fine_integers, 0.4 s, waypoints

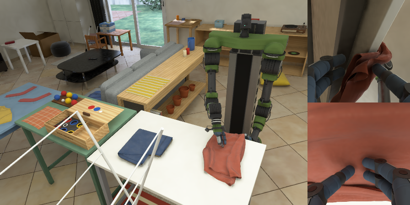R 653 82 805, 0 34 -94, -99 -15 -5, 12, tips 0 -15 146, 12 14 147, -12 14 146. L 503 158 740, 76 -28 59, -55 20 81, 42, tips 0 30 146, 12 -29 147, -12 -29 146. Base. Camera 1801 401 1852, -69 -50 -52, -54 84 -9
65273,8161,80477,-21759,18572,3303,1180,0,-1493,14553,1152,1406,14665,-1151,1387,14641,50279,15781,74040,8162,5738,11238,4205,0,3017,14570,1152,-2888,14666,-1151,-2907,14637,0,0,0

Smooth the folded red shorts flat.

65274,8162,80435,-21753,18566,3298,1195,0,-1512,14588,1152,1421,14753,-1151,1421,14653,49989,15896,74484,8157,5734,11239,2584,0,2146,14564,1151,-2032,14663,-1152,-2081,14637,-16,1,1
